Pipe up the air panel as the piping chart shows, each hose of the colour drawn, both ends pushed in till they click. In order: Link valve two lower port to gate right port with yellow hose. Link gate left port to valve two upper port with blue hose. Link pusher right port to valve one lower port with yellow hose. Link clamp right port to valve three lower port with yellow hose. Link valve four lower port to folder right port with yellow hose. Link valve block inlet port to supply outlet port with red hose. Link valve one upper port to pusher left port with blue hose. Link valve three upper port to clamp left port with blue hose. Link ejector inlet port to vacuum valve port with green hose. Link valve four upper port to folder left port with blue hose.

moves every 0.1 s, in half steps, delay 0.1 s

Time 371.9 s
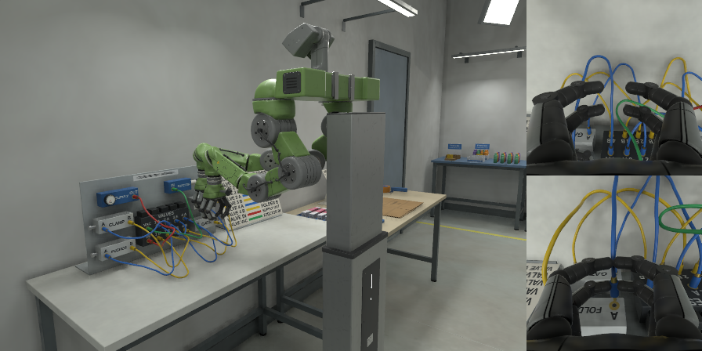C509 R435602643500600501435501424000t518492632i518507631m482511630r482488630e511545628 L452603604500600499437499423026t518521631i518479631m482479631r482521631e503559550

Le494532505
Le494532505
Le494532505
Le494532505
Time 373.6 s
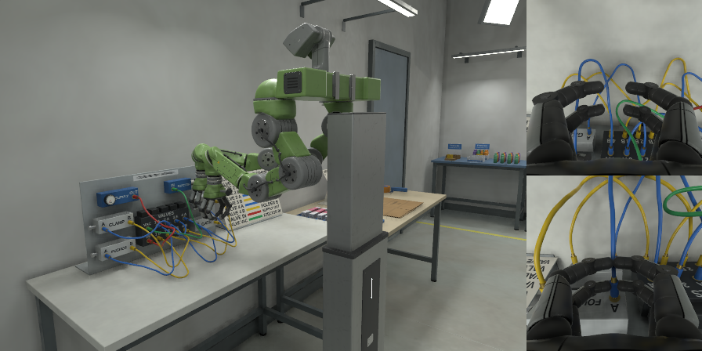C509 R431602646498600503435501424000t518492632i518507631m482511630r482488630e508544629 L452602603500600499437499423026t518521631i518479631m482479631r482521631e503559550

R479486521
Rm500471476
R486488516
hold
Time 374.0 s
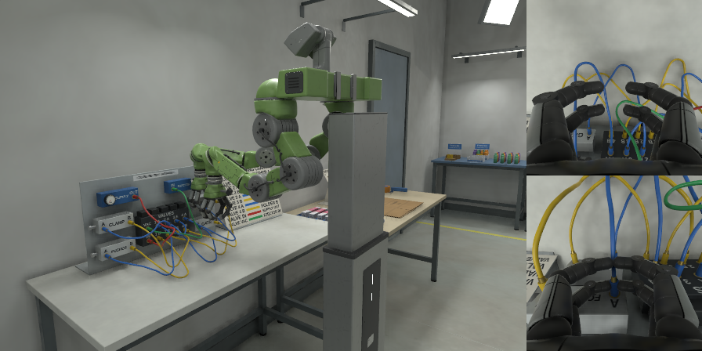C509 R430602647498600503435501424000t518492632i518507631m482511630r482488630e506542630 L452602603500600500437499423026t518521631i518479631m482479631r482521631e503559550

R487490515
R495494509
R501496502
R503498501
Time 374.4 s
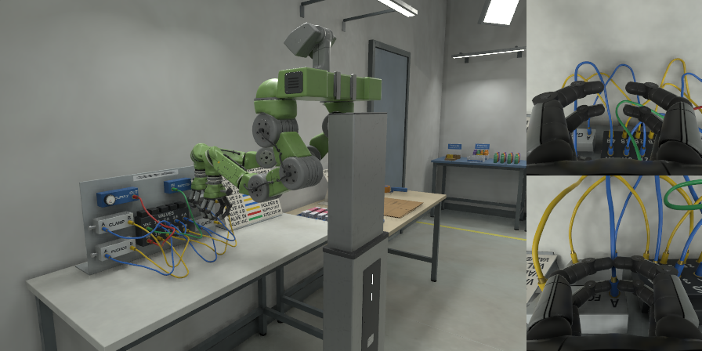C509 R430602647497600503435501424000t518492632i518507631m482511630r482488630e507542630 L452602603500600500437500423026t518521631i518479631m482479631r482521631e503559550

hold
R501496502501500502500
hold
R503498501500500500500
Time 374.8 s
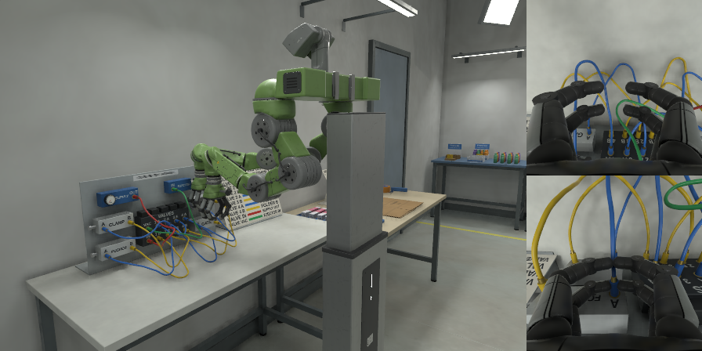C509 R430602647497600504435501424000t518492631i518507631m482511630r482488630e508543630 L451603604500600499437499423026t518521631i518479631m482479631r482521631e503559550

hold
hold
hold
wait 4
L504498500
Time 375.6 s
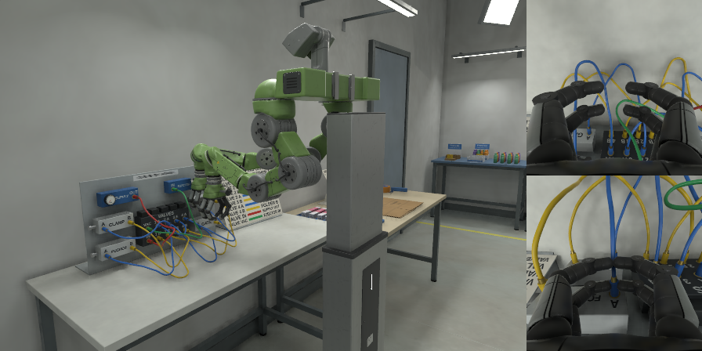C509 R430602647497600503435501424000t518492632i518507631m482511630r482488630e508543630 L451603604500600499437499423026t518521631i518479631m482479631r482521631e503559550

Rt501519483i500472475m500474479r500527479 L513498498
Rt501509491i500486488m500486490r500515490 L521496498
Rt500496498i500503498m500500499r500500499 L532492498
Rt500493499i500509499m500505500r500496500 L540490496
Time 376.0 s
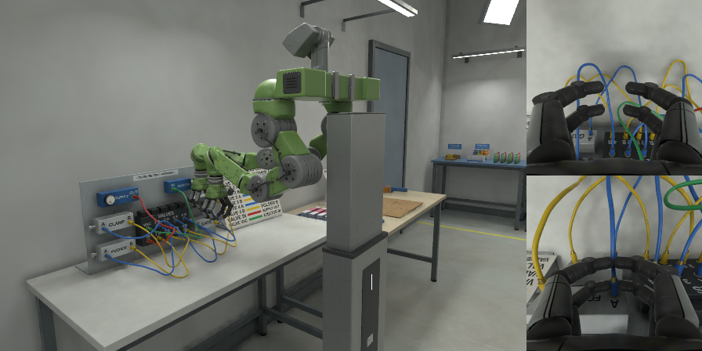C509 R430602647497600503435501424000t519491631i518507631m482511630r482488630e508543630 L454602603500600499437499423026t518521631i518479631m482479631r482521631e504559549

Rt500492500i500511500m500506500r500495500 L544492494502500499500
R504498500i500509501m500506501r500495501 L543492497
R507488497t500498501i500503501m500503501r500498501 L534494497
R514478491t500499500i500502500m500502500r500498500 L523496498
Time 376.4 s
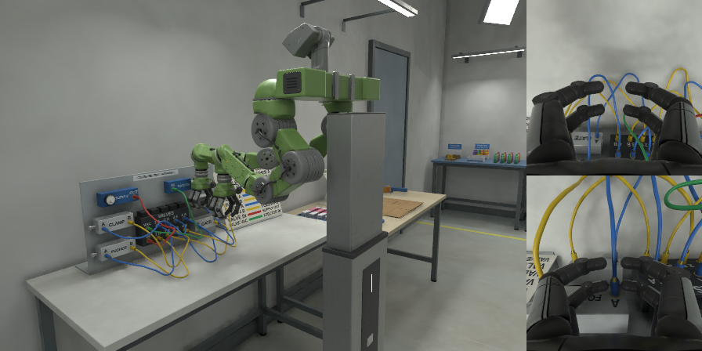C509 R430602647497600504435501424018t519483630i518517630m482517630r482483630e508543630 L463600603500600501437500423026t518521631i518479631m482479631r482521631e509560545

R527468487t500496500i500504500m500504500r500496500 L513498498e500508500
R543464488 L506498499
R567470501
R588480517497500499500
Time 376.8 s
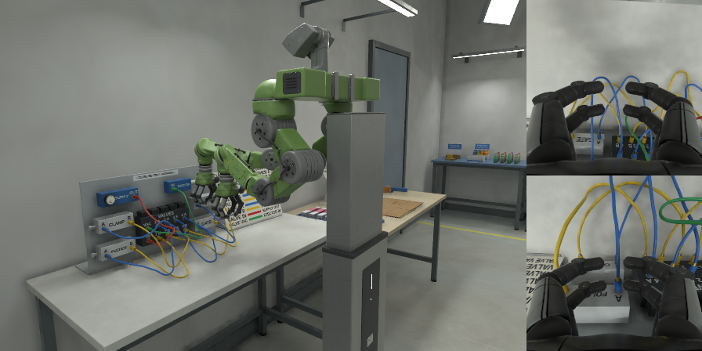C509 R439594645496600504435500424025t519479630i518520630m482521631r482480631e516545628 L464600602500600500437500423026t518521631i518479631m482479631r482521631e509561544

R602488526496500497500
R604490532496500495500
R603492532
R602492531497500495500
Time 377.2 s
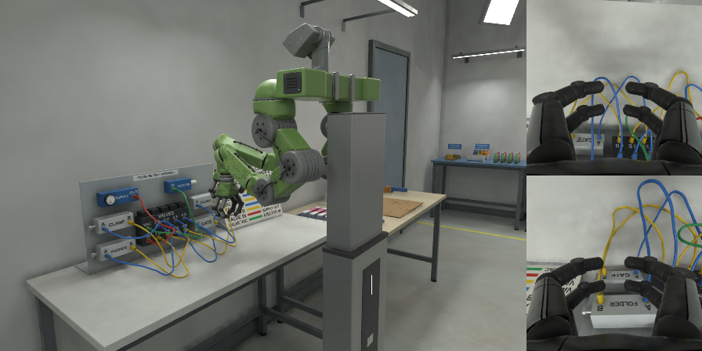C509 R460592652496600502435499424026t519479630i518521630m482521631r482479631e533549629 L465600602500600500437500423026t518521631i518479631m482479631r482521631e509561544

R601492529497500493500
R600492527
R583492524497500495500
R562494519
